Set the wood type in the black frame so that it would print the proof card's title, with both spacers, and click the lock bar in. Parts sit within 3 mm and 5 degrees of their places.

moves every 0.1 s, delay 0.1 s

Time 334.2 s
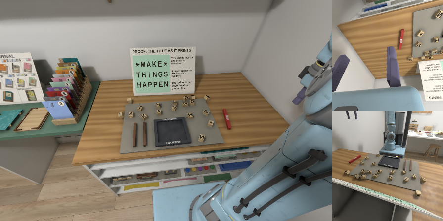C547 R606577331500600501401500488072e549519272

hold
R497504503500504500500
R493510507500510500500
R488518512500518500500
R483527517500527500500
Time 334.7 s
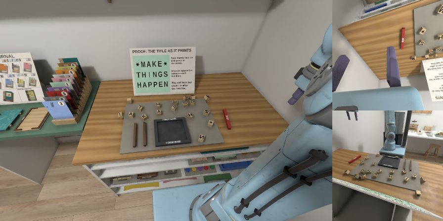C547 R603581334500600501400500504072e550519273

R480531520500531500465
R478533522500532500500
R479532521500532500500
R479533521500533500500
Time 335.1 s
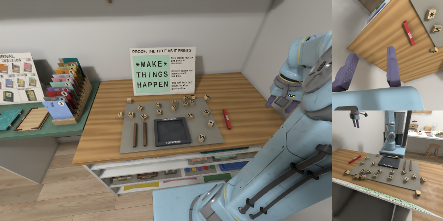C547 R594596343500600500413500550039e553520277

R479533521500533500500
R478533522501533500500e506504521
R478533522501533500500e502505525
R477535522500535500500
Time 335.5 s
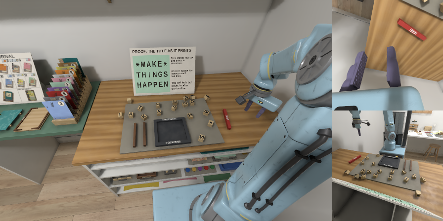C547 R584610353500600501448499585037e555521286

R478535522500535500500
R479533521500533500500
R478534522500534500500
R477536524500536500500
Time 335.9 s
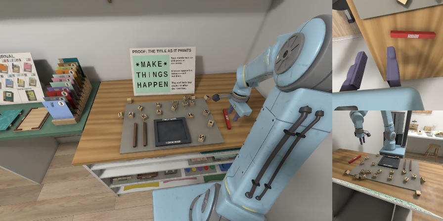C547 R574626363500600500498500600037e557525300

R477537524501536500500
R477538523501535500500
R484530516500525500500
R493519508500512500500
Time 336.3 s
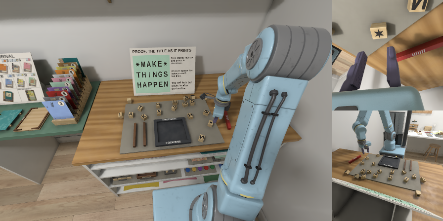C547 R565642372500600500544500590037e554532315

R498509502501504501500
R499503500
R500500500500500500500
hold
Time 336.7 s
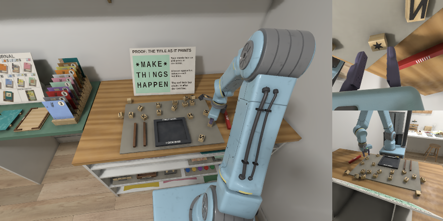C547 R564644373500600501548499588037e554533317

hold
R500503499
R500507500
R500510500500499500500
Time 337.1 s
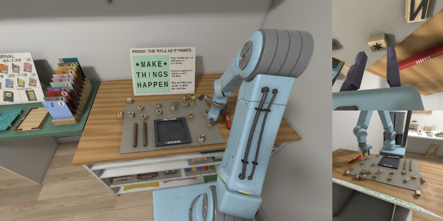C547 R565646373500600501548499588037e554534318

R500512499
R500511499
R500507500
R499504499
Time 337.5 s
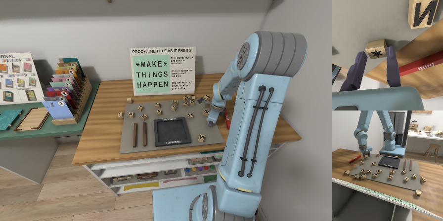C547 R565650372500600501547499588037e554536321

hold
hold
R500499500500500500463
hold
hold
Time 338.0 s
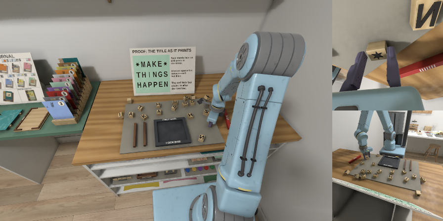C547 R564650372500600501547499588034e554536321

hold
hold
hold
hold
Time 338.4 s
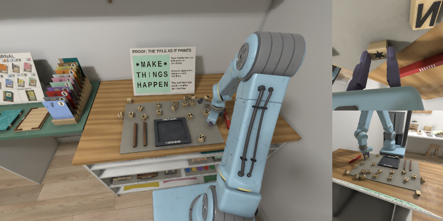C547 R564650372500600501547499588029e554536321

hold
R500495500
R499487500
R496477499500499500500
R490472499500497500500
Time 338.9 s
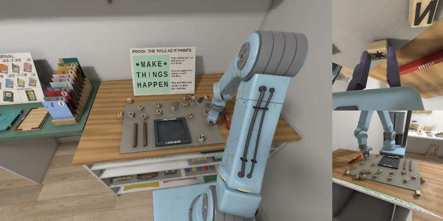C547 R564646372500600501547500588029e553533317

R469478500500493500500
R449488500500488500500
R438496499500485499500
R436499498500485500500
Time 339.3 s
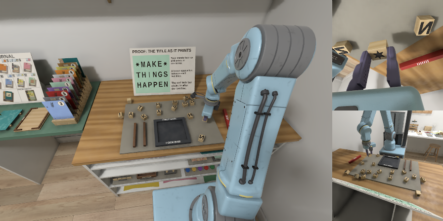C547 R548638372500600501535499594029e545530313

R435500499500484500500e479501502
R436500499500484500500e480503504
R436500499500484500500
R437501499500485500500
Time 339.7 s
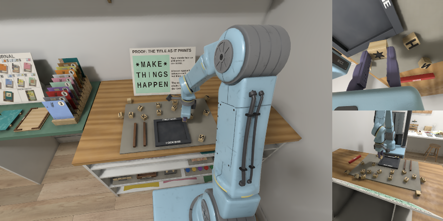C547 R519638371500600501511499599029e535531314

R439501498500486501500
R447502499500487500500
R466506499500491500500
R483509500
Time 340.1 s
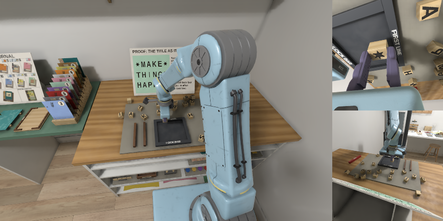C547 R494639371501600501490499600029e525535317

R495506501500499501500
R499502500
hold
hold
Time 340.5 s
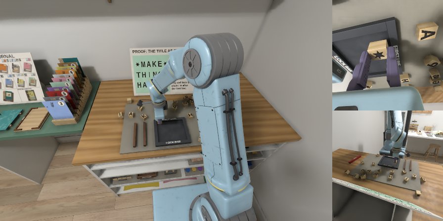C547 R492641370500600501488499599029e524535318

R500503500
R499507500
R499512501
R499514501500500501500
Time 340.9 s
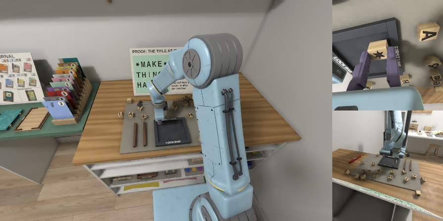C547 R491643371500600501488499599029e523537320

R498512502
R497509502
R497507502
R498505501
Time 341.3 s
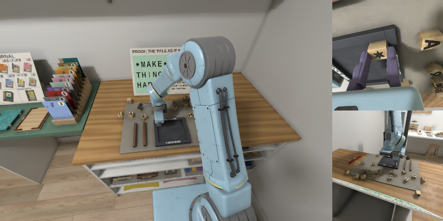C547 R491648371499600500488500599029e522539323

hold
R499501501500500500510
R499501501500500500507
hold
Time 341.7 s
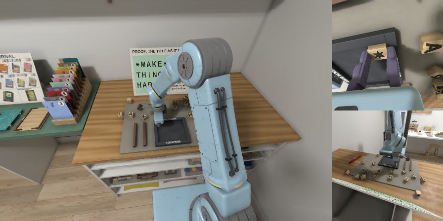C547 R490649371499600500488500599032e521540324

hold
hold
hold
R500493500
R501487503500502500500
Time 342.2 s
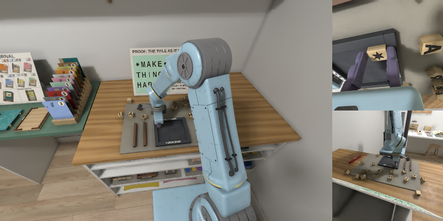C547 R490649371499600500488500599036e522539323

R507485511500512500500e507496497
R514486520500524500500
R521491528500535500500
R524497533500542500500
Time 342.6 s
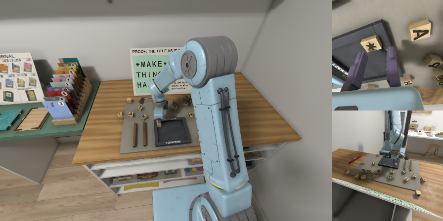C547 R494642378499600500514500599036e523539323

R527501536500546500500
R527500535500545500500
R526500535500545500500e500514517
R526501536500545500500e500515518
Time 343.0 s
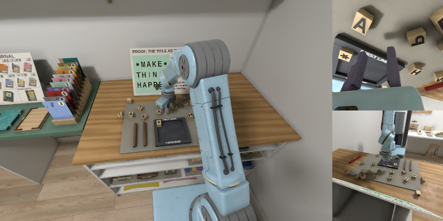C547 R506642393499600500574500568036e522544330

R527501536500545500500e498517519
R525501533500542499500e497518518
R519504525501532499500e494517514
R511507514501518500500e491512508
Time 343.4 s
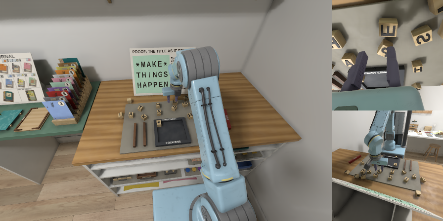C547 R517643408500600500600500508036e521552337

R505505506500508500500e493507504
hold
hold
hold
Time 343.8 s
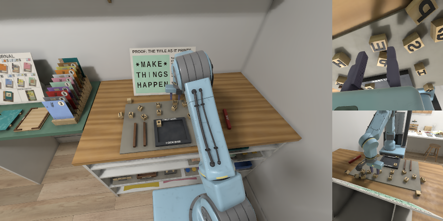C547 R519644411500600500600500497036e519554339

R500507500501500500500e495503501
R501513500e490506502
R500514500e490508503
R500511500e492507503
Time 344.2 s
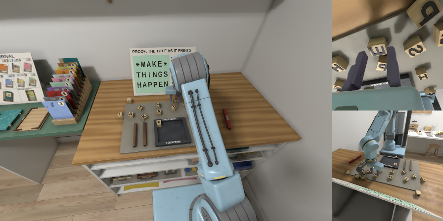C547 R519649411500600501600500497036e516556340

R499507500e494504502
Re494502500
hold
hold
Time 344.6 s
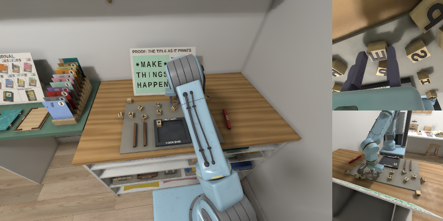C547 R519650411500600501600500497036e514558340

hold
R499500500500500500464
hold
hold
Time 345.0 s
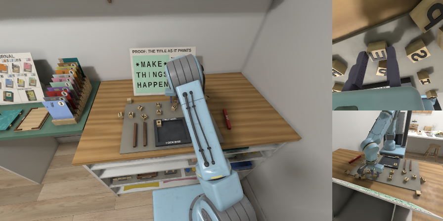C547 R519650411500600501600500497030e514558340

hold
hold
hold
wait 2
R500494500
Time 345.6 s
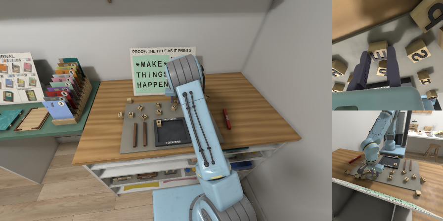C547 R519650411500600501600500497029e514558340

R500487499
R499477497500496500500
R496472493500491500500
R490478482500478500500
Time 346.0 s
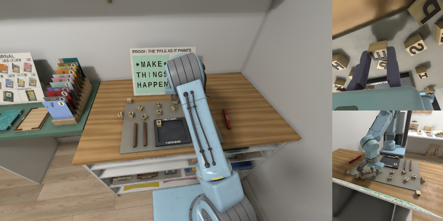C547 R518643410500600502600500501029e515553336

R484489471499465499500
R482496468499460499500
R482498467500458500500
R482499467500458500500
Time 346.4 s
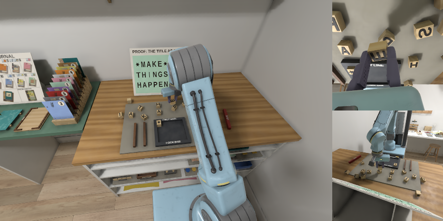C547 R512639398500600501586499552029e517543326

R482500467499459500500
R482501467499459500500
R482500467500459500500e509487485
R482501468500460500500e509489486
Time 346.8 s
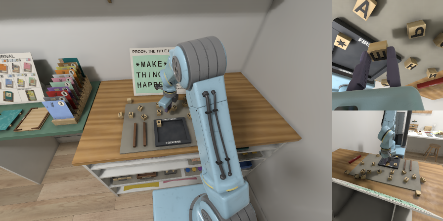C547 R504639383500600501538499593029e520537319

R484502471499463500500
R489505479499474499500
R494508489500486500500
R497507496500494500500
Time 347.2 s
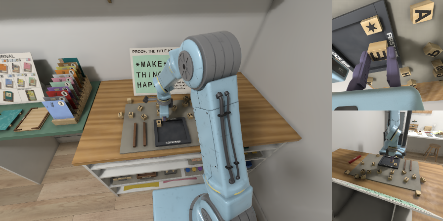C547 R498640372500600501491499600029e521534316

hold
hold
hold
R500505500
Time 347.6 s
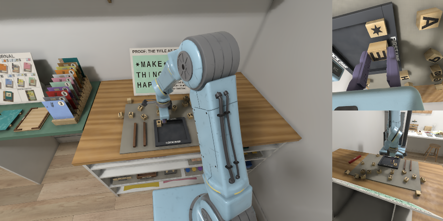C547 R497641372500600501488499599029e521535316

R499511500
R498514501499500501500
R497514502
R497512502
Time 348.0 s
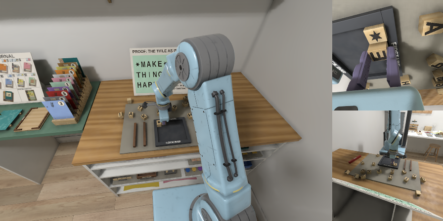C547 R497647372499600500488500599029e519537319

R497508501
hold
R499501501501501500510
R499501501501501500507
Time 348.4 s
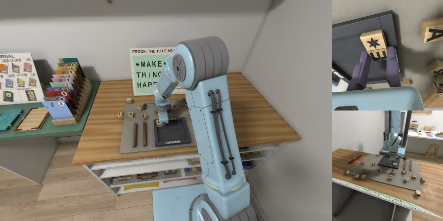C547 R496649372500600500489500599029e518538321

hold
hold
R500499500
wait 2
R500494500
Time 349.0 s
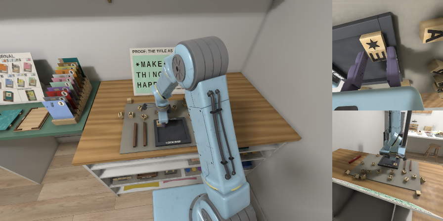C547 R496649372499600501489499599036e518538321

R499487501500498500500
R497484502500487500500
R495486502500475500500
R493492502500466500500
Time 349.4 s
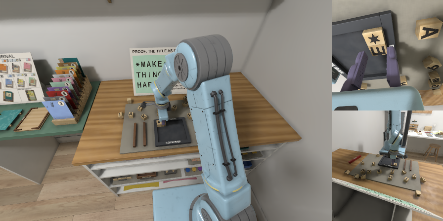C547 R495644373499600501476499597036e521536318

R491497502500459500500
R490500502500455500500
R490500502500454500500
R491500502500456500500e509504510
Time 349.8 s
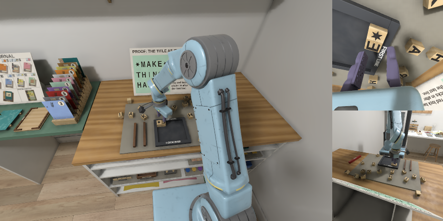C547 R491642374499600500422499563036e524537321

R490500502501456500500e509505510
R490500502501455500500
R490500501500455500500
R491500502500455500500
